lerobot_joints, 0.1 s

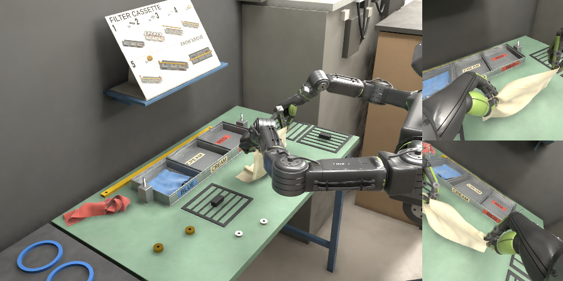R joints 70 47 -58 104 59 -77 53, 552 -172 141, 0 21 -98, 100 4 1, 0, tips 14 42 125, 26 46 124, 7 51 126, -10 43 56, -22 42 51. L joints 90 35 -92 91 79 -44 57, 573 25 125, -11 -45 -88, -97 23 1, 0, tips 17 -45 122, 24 -58 125, 7 -55 124, -10 -42 56, -22 -42 51. Torso joints 364. Base. Camera -11 1257 915, 47 -74 -48, -85 -52 -5
{"right_j1.pos": 70.1, "right_j2.pos": 46.5, "right_j3.pos": -58.0, "right_j4.pos": 104.3, "right_j5.pos": 58.7, "right_j6.pos": -76.9, "right_j7.pos": 52.7, "right_grip.pos": 0, "right_thumb_x.pos": 14.2, "right_thumb_y.pos": 42.1, "right_thumb_z.pos": 124.8, "right_index_x.pos": 25.7, "right_index_y.pos": 46.1, "right_index_z.pos": 124.3, "right_middle_x.pos": 6.9, "right_middle_y.pos": 50.8, "right_middle_z.pos": 125.8, "right_ring_x.pos": -10.0, "right_ring_y.pos": 42.8, "right_ring_z.pos": 55.7, "right_little_x.pos": -21.8, "right_little_y.pos": 41.9, "right_little_z.pos": 50.8, "left_j1.pos": 90.2, "left_j2.pos": 34.5, "left_j3.pos": -92.1, "left_j4.pos": 90.6, "left_j5.pos": 79.0, "left_j6.pos": -44.2, "left_j7.pos": 57.4, "left_grip.pos": 0, "left_thumb_x.pos": 17.3, "left_thumb_y.pos": -45.3, "left_thumb_z.pos": 121.7, "left_index_x.pos": 23.6, "left_index_y.pos": -58.1, "left_index_z.pos": 124.9, "left_middle_x.pos": 6.6, "left_middle_y.pos": -54.8, "left_middle_z.pos": 124.0, "left_ring_x.pos": -9.7, "left_ring_y.pos": -42.5, "left_ring_z.pos": 55.8, "left_little_x.pos": -22.0, "left_little_y.pos": -41.9, "left_little_z.pos": 50.8, "t1.pos": 364.4, "forward.pos": 0.0, "left.pos": 0.0, "turn_left.pos": 0.0}

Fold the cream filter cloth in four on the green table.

{"right_j1.pos": 68.1, "right_j2.pos": 49.4, "right_j3.pos": -60.0, "right_j4.pos": 109.5, "right_j5.pos": 57.3, "right_j6.pos": -75.3, "right_j7.pos": 56.3, "right_grip.pos": 0, "right_thumb_x.pos": 18.4, "right_thumb_y.pos": 72.2, "right_thumb_z.pos": 110.4, "right_index_x.pos": 19.3, "right_index_y.pos": 35.3, "right_index_z.pos": 119.4, "right_middle_x.pos": 5.1, "right_middle_y.pos": 36.0, "right_middle_z.pos": 117.1, "right_ring_x.pos": -10.2, "right_ring_y.pos": 43.0, "right_ring_z.pos": 55.3, "right_little_x.pos": -21.4, "right_little_y.pos": 41.7, "right_little_z.pos": 51.3, "left_j1.pos": 88.8, "left_j2.pos": 36.8, "left_j3.pos": -93.5, "left_j4.pos": 96.0, "left_j5.pos": 74.1, "left_j6.pos": -42.9, "left_j7.pos": 62.4, "left_grip.pos": 0, "left_thumb_x.pos": 17.9, "left_thumb_y.pos": -65.3, "left_thumb_z.pos": 111.7, "left_index_x.pos": 20.9, "left_index_y.pos": -46.2, "left_index_z.pos": 120.4, "left_middle_x.pos": 5.6, "left_middle_y.pos": -45.1, "left_middle_z.pos": 118.9, "left_ring_x.pos": -9.8, "left_ring_y.pos": -41.9, "left_ring_z.pos": 56.2, "left_little_x.pos": -21.7, "left_little_y.pos": -41.9, "left_little_z.pos": 50.8, "t1.pos": 364.3, "forward.pos": 0.0, "left.pos": 0.1, "turn_left.pos": 0.0}
